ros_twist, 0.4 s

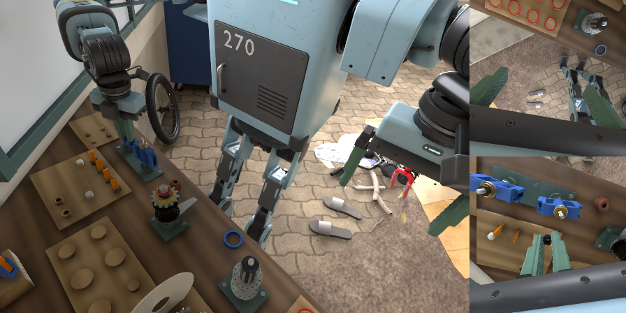R 355 -182 968, 1 0 -100, -38 93 -1, 12. L 307 380 1150, 0 0 -100, 0 -100 0, 110. Base. Camera 626 336 1427, -60 -40 -69, -62 78 8

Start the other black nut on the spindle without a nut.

right_twist: {linear: {x: -0.069, y: 0.037, z: 0.000}, angular: {x: -0.01, y: -0.01, z: 1.02}}
right_gripper: {position: 0.000}
left_twist: {linear: {x: 0.000, y: 0.000, z: 0.000}, angular: {x: 0.00, y: 0.00, z: 0.00}}
left_gripper: {position: 0.110}
cmd_vel: {linear: {x: 0.000, y: 0.000}, angular: {z: 0.000}}
